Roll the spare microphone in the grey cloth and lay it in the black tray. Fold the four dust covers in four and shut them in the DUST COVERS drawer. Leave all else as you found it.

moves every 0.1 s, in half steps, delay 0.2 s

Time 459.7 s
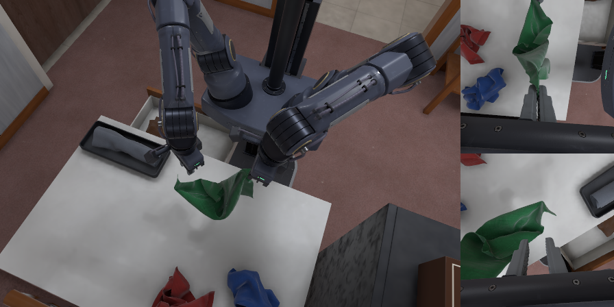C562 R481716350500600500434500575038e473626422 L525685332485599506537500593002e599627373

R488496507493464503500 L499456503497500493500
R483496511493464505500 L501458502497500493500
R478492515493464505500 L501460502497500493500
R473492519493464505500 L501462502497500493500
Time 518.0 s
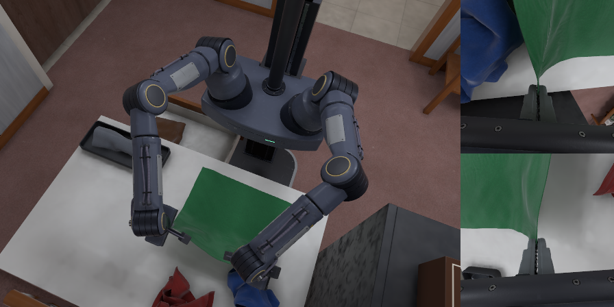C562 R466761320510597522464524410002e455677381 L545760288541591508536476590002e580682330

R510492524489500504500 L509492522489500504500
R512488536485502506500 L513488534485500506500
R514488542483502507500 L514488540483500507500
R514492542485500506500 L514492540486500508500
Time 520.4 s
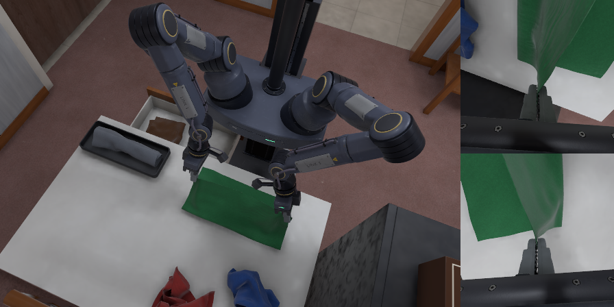C562 R483765364487593467466464413002e463640404 L561765328519587456534536587002e600655341

R512526532489500504500 L511524532491500504500
R514526531489500504500 L512526532490500502500
R514528531488502503500 L514530531490500502500
R512528530490500502500 L512530530491500504500
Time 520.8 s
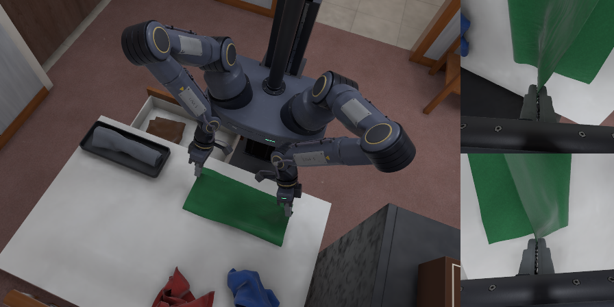C562 R486770370484590459467456416002e457649397 L564770335517584449533544583002e596661337

R511530528491500504500 L511528528491500504500
R510528526491500504500 L510526526491500504500
R512526525493500503500 L510526524493500503500
R510524524494500502500 L509526522494500502500
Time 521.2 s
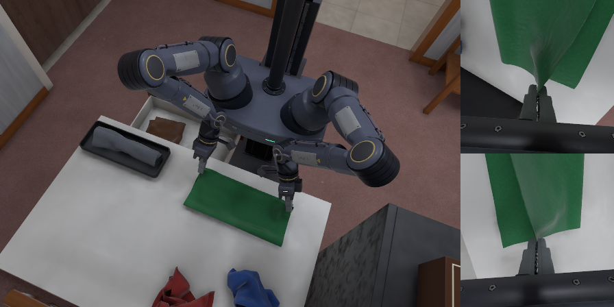C562 R488776375482587453467450420002e454663388 L566776340515581443532550580002e591671332

R509524522 L509524522496500501500
R506518515496500501500 L507518517
R504508509 L503508507498500501500
hold
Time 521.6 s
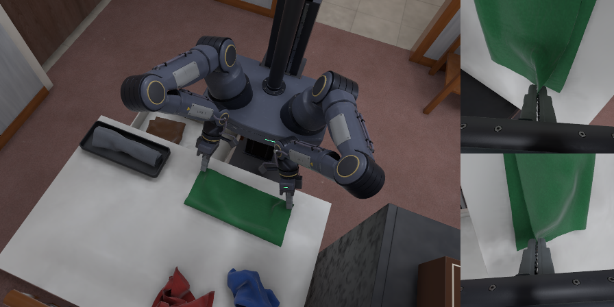C562 R490781379481585451468447421002e454675382 L567781344514580441532553579002e587680330

hold
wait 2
R500500500
R498500501
R498500501
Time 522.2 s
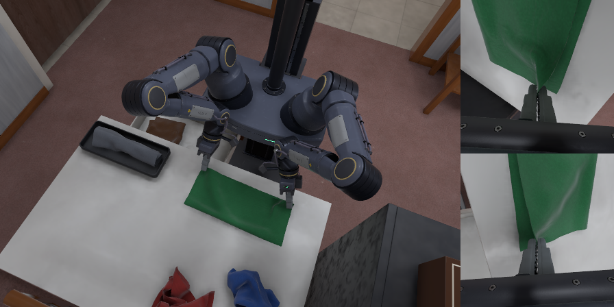C562 R490781380481585450468447422002e454676381 L567781344514579441532553579002e586681330

hold
hold
R501502502 L501502502
R500502504 L501504504
R500502504 L500506504
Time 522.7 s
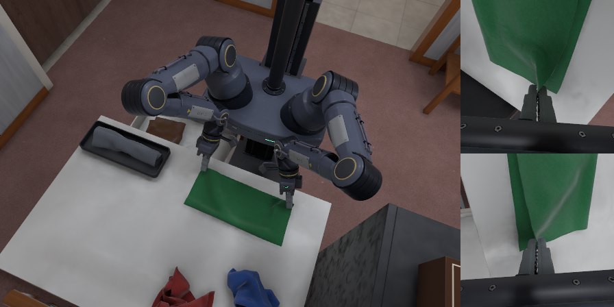C562 R490781380481585450468447422002e454676381 L567781344514579441532553579002e586681329

R500502504 L500504506
L500504506
L500504506
hold
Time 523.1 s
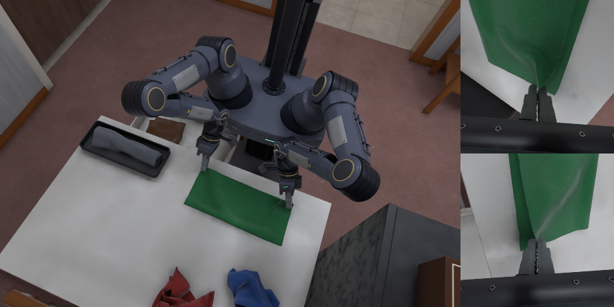C562 R489782380481585450468447422002e454677381 L567782345514579441531553579002e585683329

hold
hold
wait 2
R503494497500500500516 L502500499500500500516
R504490494 L504498499
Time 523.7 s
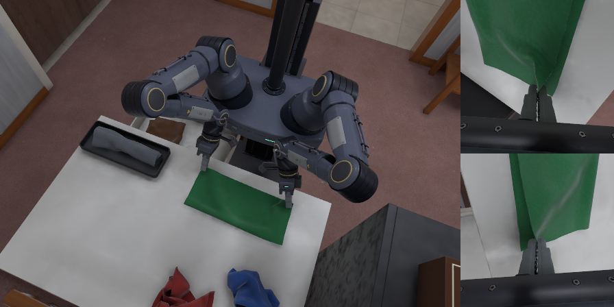C562 R489782380481585450468447422002e454677381 L567783345514579441532553579002e585683329

R504490499504500499500 L505496502504500499500
R501490508507500497500 L507494508507500497500
R502490516509500496500 L510490513507500497500
R502490521509500496500 L513488516509500496500
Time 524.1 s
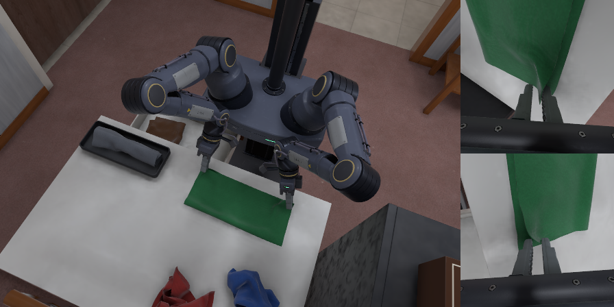C562 R490780380482586453468449420018e454673383 L568782345514581443532551580018e587681329

R501488523511500496500 L513486516511500496500e524476506
R499486524514500497504 L515486518515498494504
R497482525516500496500 L517482517517498493500
R498478522517500493504 L517478515517500495504
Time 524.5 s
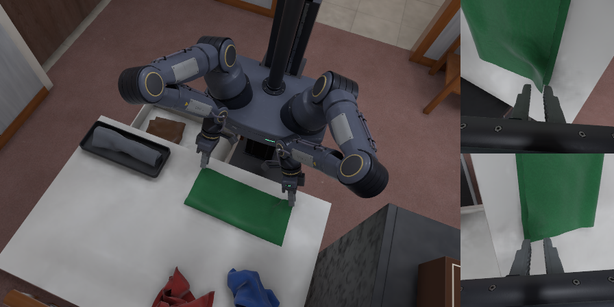C562 R490778384484590460466457416022e453666387 L571780348517584449533543584022e591676331

R496474517518508491500 L514474509520498501500
R497470510519514488505 L513470506524494508504
R496464506519518488500 L515464500526492511500
R496458506519518488504 L514458499526492511504
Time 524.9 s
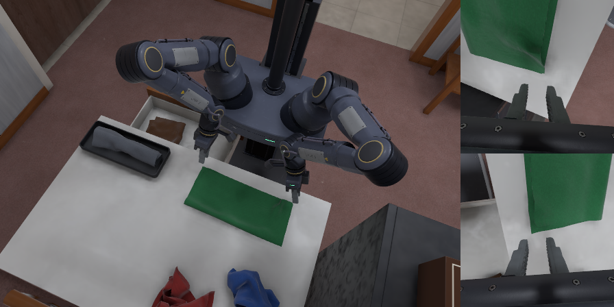C562 R489773387488595472460470414031e455651397 L574775350518591463531531590030e601663336

R496456501517516489500 L512454497523492510500
R497454497515516490504 L511452496523492510505
R495454493515516490500e512458564 L510450492521492511500
R496448489517516489500e487476565 L510444487521492511500
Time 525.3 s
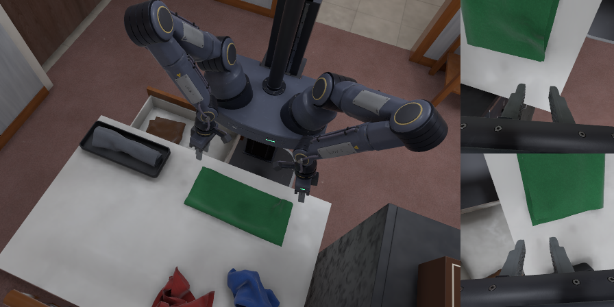C562 R488764387493599485448483416039e462636410 L577766349513597480524517596039e615646351

R497456493515514490500 L508450488519494510500
R499474498 L504472494513498506500
R501492502504502499500
hold
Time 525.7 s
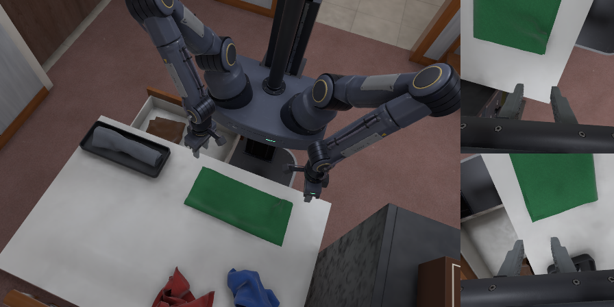C562 R487756385498600494440494420039e460632421 L578757347507599492520506598039e622638364

hold
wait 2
R500500504 L500498504
hold
hold
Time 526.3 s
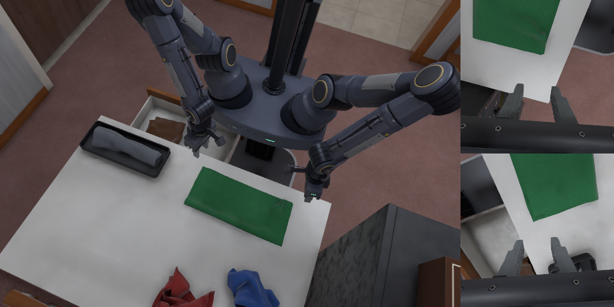C562 R488756385498600495440495420039e460632421 L578757347507600493520505598039e622638364

hold
R519498484502512499500 L514490503501496502500
R540498465501526497503 L526480505501490504500
R555500453501532497500 L532474505501488504500
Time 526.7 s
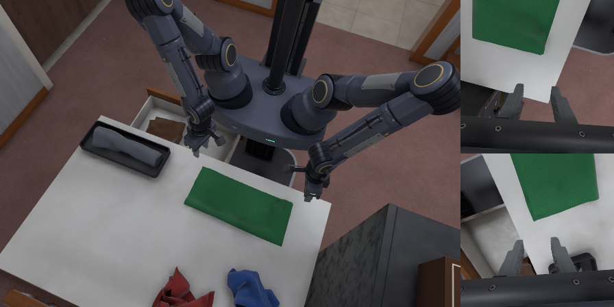C562 R488756385498600495438495422039e460632420 L579756347507600493519505598039e623638365

R553500455502532499500 L530474505503488503503
R553500454502534499500 L530474505503488503500
R555500453501534497505 L530474505501488504500
R555502455501532497500 L530476505501488504500
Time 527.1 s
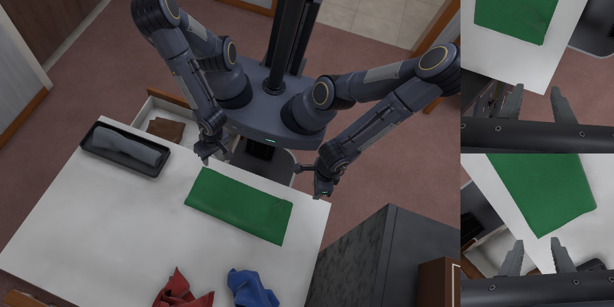C562 R499756375498600497421497438042e466635409 L585751348505600496510504599039e626632376

R558502456501532497500 L530478505503488503500
R558500456501532497500 L530478505503488503500
R560500455501532497500 L528478506503488503500
R559502458501532497500 L528480506501488504500
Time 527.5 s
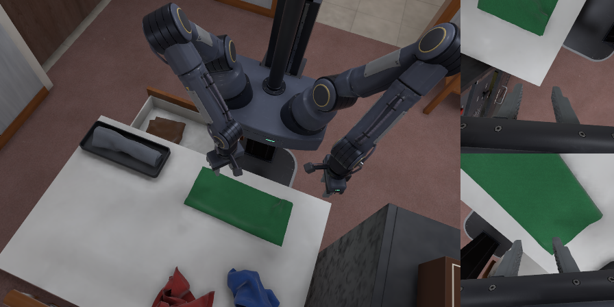C562 R511757365499600499409499458044e474638399 L591747349502600498502502600042e626628386

R561502459501532497503 L529480508501488504500
R563504458500532500500 L529480508501488502503
R563508458500530500500 L529480508503490501500
R561514459500528500500e549530461 L528482506502492499500
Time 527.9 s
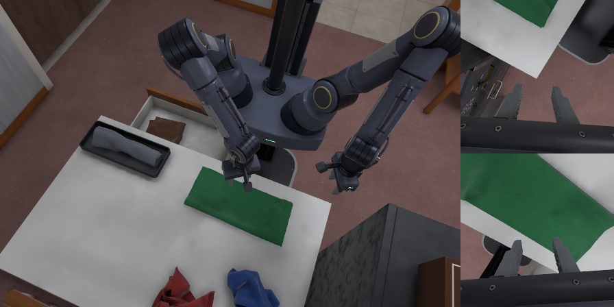C562 R524757356500600500402500480044e483641391 L597743350500600499493501600042e623625395

R563518458498528501500e551534461 L528482506500492500500
R565522457499528503500e558536462 L527484509500492500500
R566526459499528503500 L530484510500492500500
R566532459500528500500 L530484510500492500500
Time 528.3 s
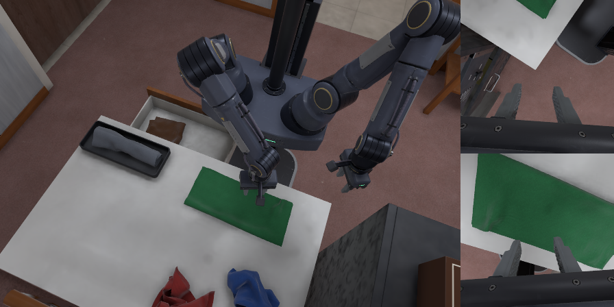C562 R537761347499600500400499500047e495648383 L603739351500600500487500599045e619622401

R567536458500528500500 L528484511500492500500
R567538458498528501500 L525486509500492500500
R570538460498528501500 L527486509499492498500
R573540461498528501500 L528486511499492498500
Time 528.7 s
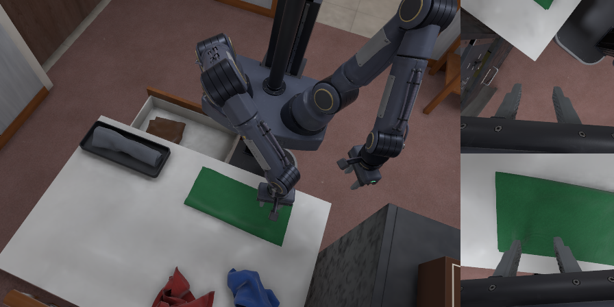C562 R550768338498600501402498520047e508658377 L609737352500600500482500598045e616621406

R563538464498526501500 L525488509500492500500
R542526477498516501500 L516492507
R516510492
hold
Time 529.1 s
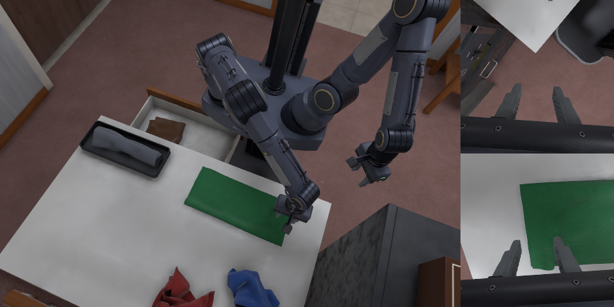C562 R564776331497600501407497537047e521669373 L614735353500600499477501597045e613620409

R497498503499500498500
L499498503
hold
R499498503500500500500
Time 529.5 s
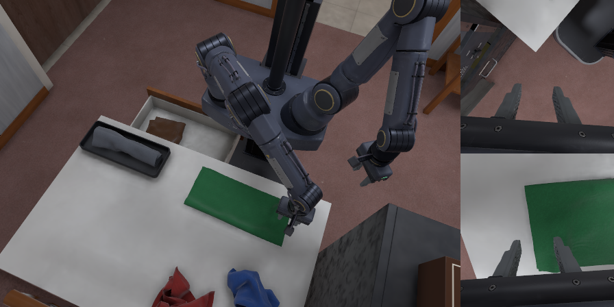C562 R564776330497600501407497537047e521669373 L614735353500600500477500597045e613620409

R498496501
L496498501
hold
L499498503
hold
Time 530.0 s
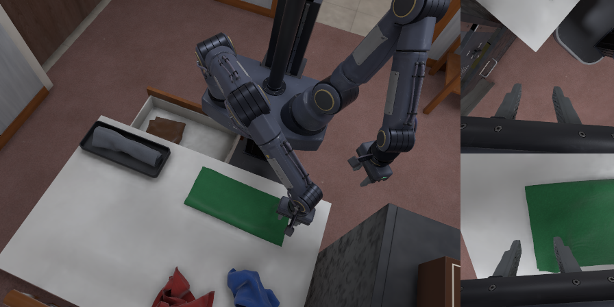C562 R564776330497600501407497537047e521669373 L614735353500600500477500597045e613620409

R500508504
R497526508
R495538509501500502500
R496536506
R498530505
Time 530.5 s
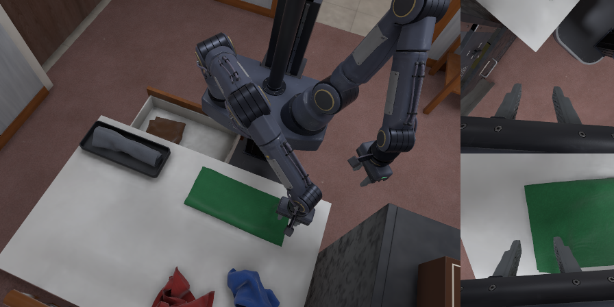C562 R563779331497600501407497537047e521672372 L614734353500600500477500597045e613620409

R499524503
R499518503
R499514503
R499508503
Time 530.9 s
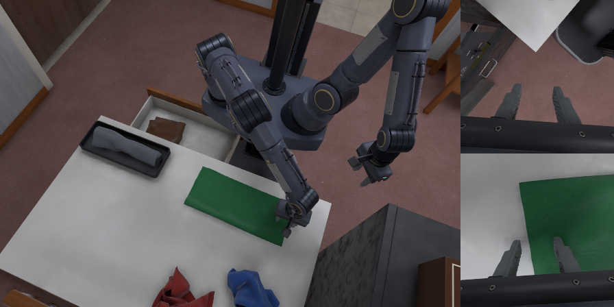C562 R563786331496600501407496537047e523675371 L614734353500600500477500597045e613620409

hold
hold
R496504501500500500495
R496504501500500500491
R494504502
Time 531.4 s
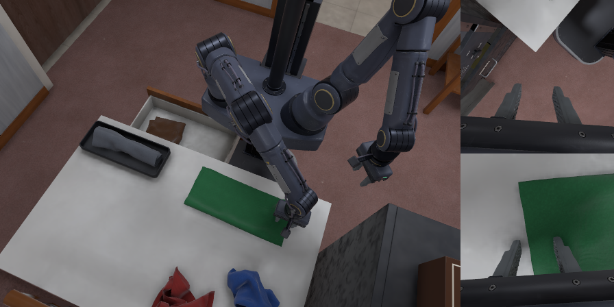C562 R563787331497600501407497537047e523676371 L614734353500600500477500597045e613620409

R493504503500500500487
R491504506
R495504504500500500493
R493504505
R495504504500500500496
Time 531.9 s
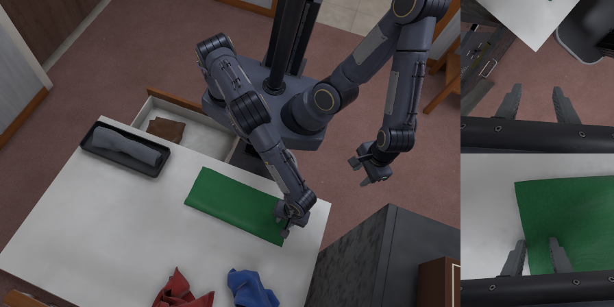C562 R562787332497600502407496537029e522675371 L614734353500600500477500597045e613620409

R495504504
R495504504499500498495
R493504505
R494504507500500500496
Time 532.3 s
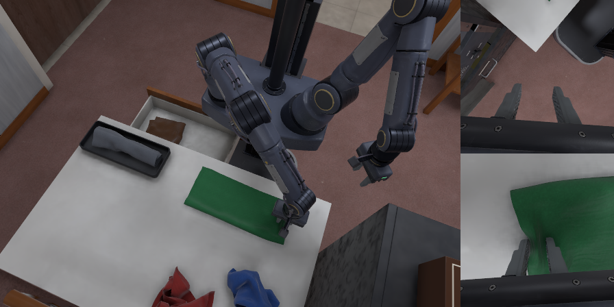C562 R561787332496600502407496538021e522675371 L614734353500600500477500597045e613620409

R494504507
R495504504500500500496
R493504505
R493504505500498500493
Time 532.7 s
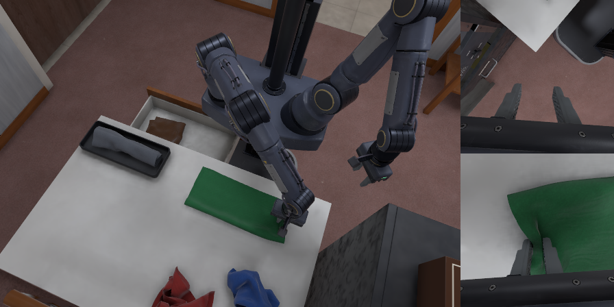C562 R560787332496600502407496538013e521674371 L614734353500600500477500597045e613620409

R492506507500498500494
R492506507
R492506507
R491506506
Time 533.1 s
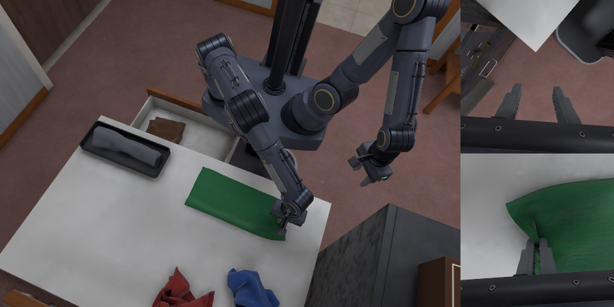C562 R560787332497600501407497537006e521674371 L614734353500600500477500597045e613620409

R491506506
hold
hold
hold
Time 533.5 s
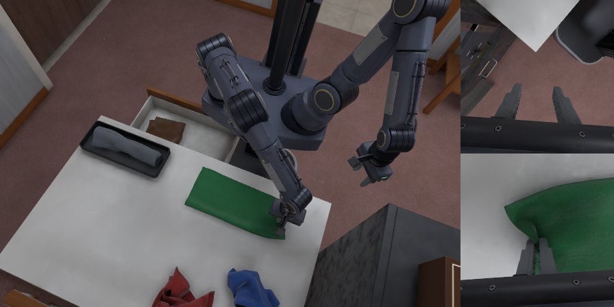C562 R559787333497600501407497537006e520673371 L614734353500600500477500597045e613620409

hold
R493494505500500500500
R493482505499500498500
R493470505498500494500e477476502
R492464507498500494495e474472504
R488460507498500494500
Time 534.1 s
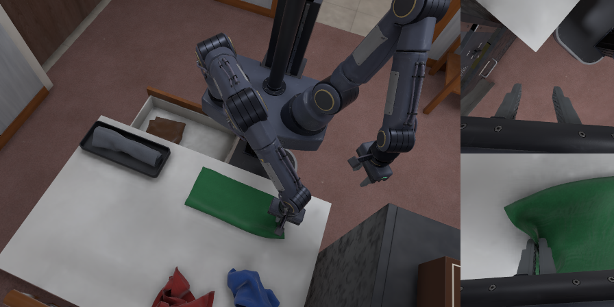C562 R558785333498600501407498537005e518671372 L614734353500600500477500597045e613620409

R484460508497500493500
R478456511497500493500
R475456514497500493500
R474456515497500493500
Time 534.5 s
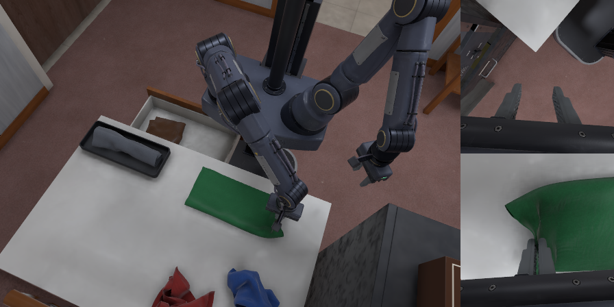C562 R556777334503600499407503537003e511663374 L614734353500600500477500597045e613620409

R472460515497500493500
R469462514497500493500
R471466514496500491500
R469468514496500491500
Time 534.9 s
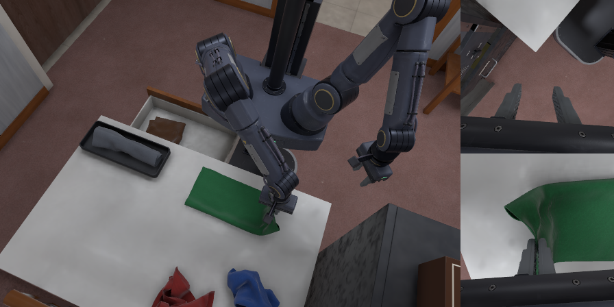C562 R550769337508600497407508537003e503655378 L614734353500600500477500597045e613620409

R470468516497500493500
R468470517497500493500
R467472515497500493500 L499498503
R465476516499500492500
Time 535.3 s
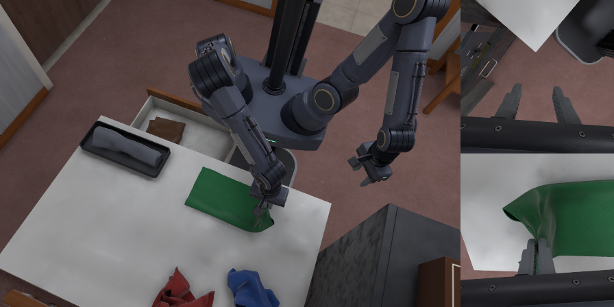C562 R544762339513599494408514536003e494649382 L614734353500600500477500597045e613620409

R465480516499500492500
R464486518496500491500
R464488518496500491500
R462490519496500491500
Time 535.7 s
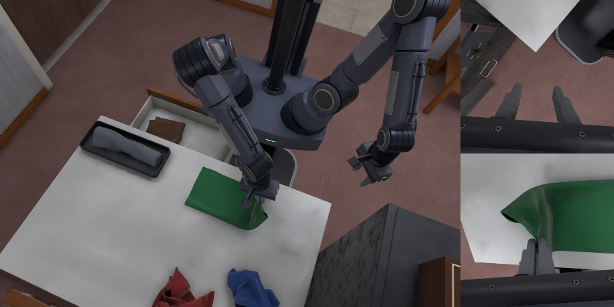C562 R537758342519598493409520536003e485645387 L614734353500600500477500597045e613620409

R460490518496500491500
R458490519496500491500
R458490519496500491500
R459494521496500491500e443502529
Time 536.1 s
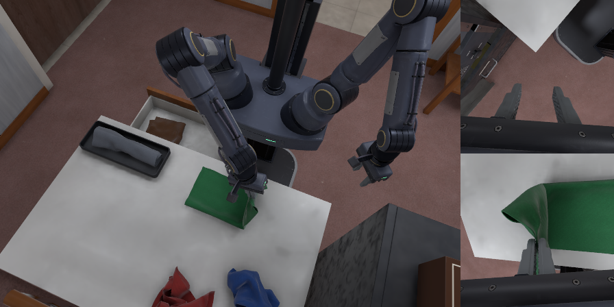C562 R529756346525596490411527536003e475643392 L614734353500600500477500597045e613620409

R461496520496500491500e446504528
R474498515e464504518
R490498506
hold
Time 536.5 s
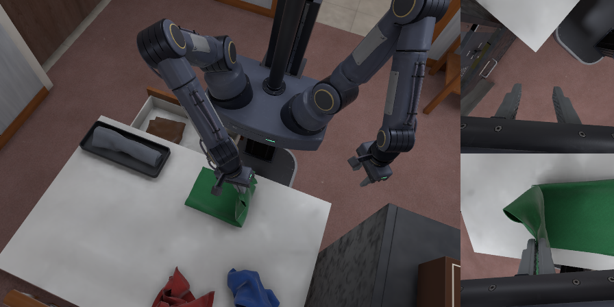C562 R521755349531594488413534535003e465643397 L614734353500600500477500597045e613620409

hold
hold
hold
hold
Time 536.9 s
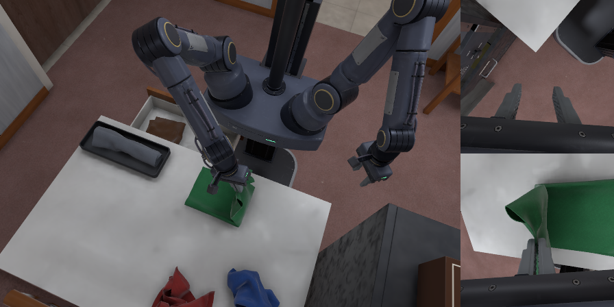C562 R521755349531594488413534535003e465644397 L614734353500600500477500597045e613620409

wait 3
R485504510498500494500
R468512517497500493500
R459516521496502491500
R462516519496500491500
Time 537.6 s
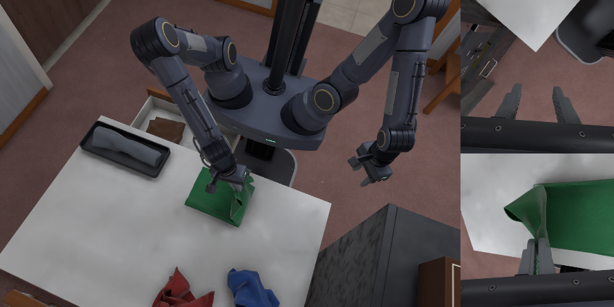C562 R518756351534593487413536535003e461645399 L614734353500600500477500597045e613620409

R464516516496500491500
R464518516496500491500
R466518518496500491500
R468520517494500491500
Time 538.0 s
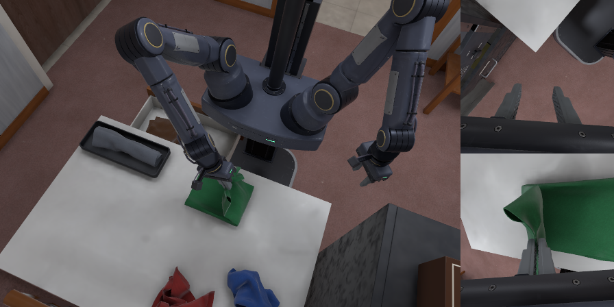C562 R510759354540590484416543534003e451649403 L614734353500600500477500597045e613620409

R470520516494500491500
R471522514496500491500
R473524513496500491500
R473524513497500493500
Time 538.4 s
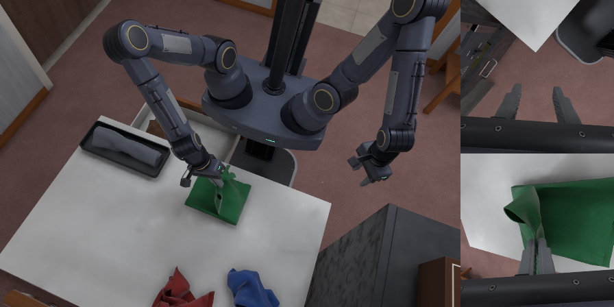C562 R503764357545587482419549532003e442655407 L614734353500600500477500597045e613620409

R475526512497500493500
R475526512497500493500
R475530514496500491500
R475530514497500493500
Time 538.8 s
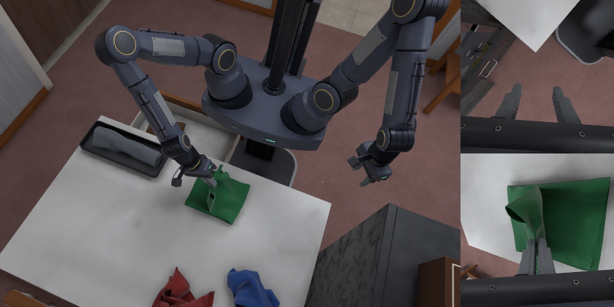C562 R498769359550584480422554531003e433663412 L614734353500600500477500597045e613620409

R475532512497500493500
R475534512497500493500
R475536512497502493500
R475536514498502494500
